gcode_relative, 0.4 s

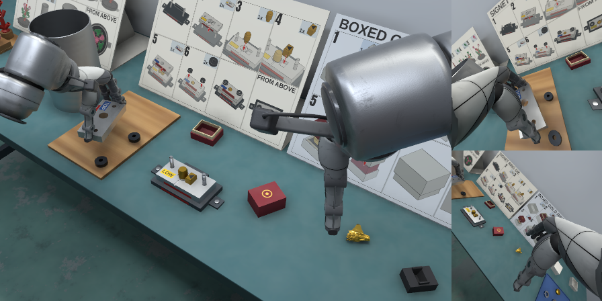R 384 -411 282, 0 0 -100, 100 0 0, 104, tips 9 -10 133, 25 112 135, 7 113 135, -11 113 131. L 637 58 80, 2 -6 -100, -100 -1 -2, 104, tips 8 13 132, 25 -110 136, 7 -108 136, -11 -109 132. Base. Camera -11 -396 688, 70 21 -69, 28 -96 -1

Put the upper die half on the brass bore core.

T2 G91 G1 X-13.4 Y-43.4 Z13.1 A0.0 B-0.3 C15.7 S91.0
